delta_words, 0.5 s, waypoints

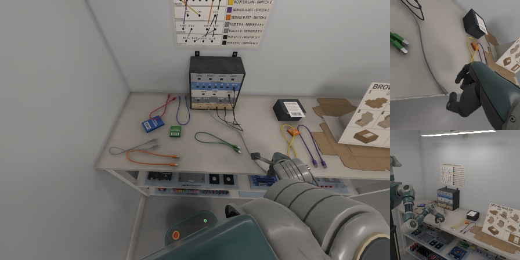R 329 592 208, 5 100 -8, 54 3 84, 12, tips 18 28 106, 18 66 108, 6 44 74, -10 40 66, -22 39 59. Base. Camera 634, 0 82 58, 100 0 0

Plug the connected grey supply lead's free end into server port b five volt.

R left 10 down 47 away 4 tipaway 2 ccw 2 tipright 1 close 1t500500500m500500500r500500500l500500500 B500500500
